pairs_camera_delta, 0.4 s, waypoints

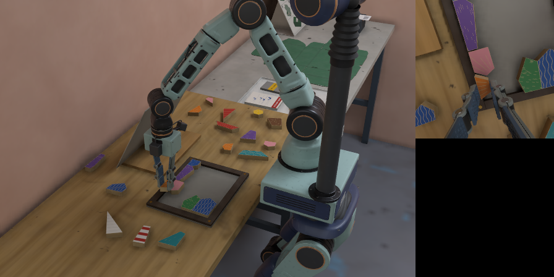R -131 134 1692, 1 84 54, 89 24 -39, 21. Base. Camera 1086, -1 -84 -54

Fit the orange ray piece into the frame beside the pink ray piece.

position x=-1 y=+11 z=+5 rotation rx=+0.0 ry=+0.1 rz=+0.0 grip=-5 | base forward=+0 left=+0 turn_left=+0.0
